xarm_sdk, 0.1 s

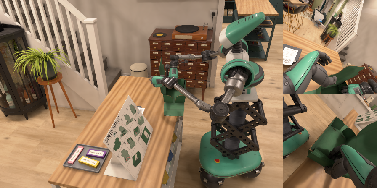R 485 -118 842, 3 -17 -99, -12 98 -17, 29, tips 15 28 123, 21 71 125, 4 74 124, -12 70 121, -27 71 109. L 560 182 1069, 7 -94 -34, -98 -12 14, 51, tips 15 -14 124, 21 -80 125, 4 -80 125, -12 -81 122, -28 -82 109. Base. Camera 248 1603 1884, 25 -80 -55, -96 -26 -6
right.set_servo_cartesian([485.4, -118.3, 842.5, -170.3, 0.3, -173.1])
right.set_gripper_position(261)
right.move_thumb(15.3, 28.0, 123.4)
right.move_index(20.7, 71.5, 124.9)
right.move_middle(4.2, 73.5, 124.5)
right.move_ring(-12.4, 70.1, 121.0)
right.move_little(-27.2, 70.8, 108.9)
left.set_servo_cartesian([559.8, 182.2, 1068.5, 157.5, -68.7, -61.9])
left.set_gripper_position(455)
left.move_thumb(15.2, -13.9, 124.1)
left.move_index(21.1, -80.0, 125.4)
left.move_middle(3.7, -80.4, 125.1)
left.move_ring(-12.1, -81.2, 121.6)
left.move_little(-27.7, -82.5, 109.0)
base.move(0.0, 0.0, 0.0)

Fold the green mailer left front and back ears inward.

right.set_servo_cartesian([486.1, -122.2, 834.2, -169.2, -0.1, -173.3])
right.set_gripper_position(131)
right.move_thumb(16.8, 56.9, 111.6)
right.move_index(20.2, 53.3, 119.8)
right.move_middle(4.8, 62.4, 121.5)
right.move_ring(-12.2, 65.5, 120.0)
right.move_little(-28.0, 71.1, 108.9)
left.set_servo_cartesian([561.5, 181.5, 1067.6, 157.4, -68.6, -61.8])
left.set_gripper_position(458)
left.move_thumb(14.9, -13.6, 124.2)
left.move_middle(3.7, -80.5, 125.1)
left.move_ring(-12.1, -81.7, 121.5)
left.move_little(-27.7, -83.0, 109.1)
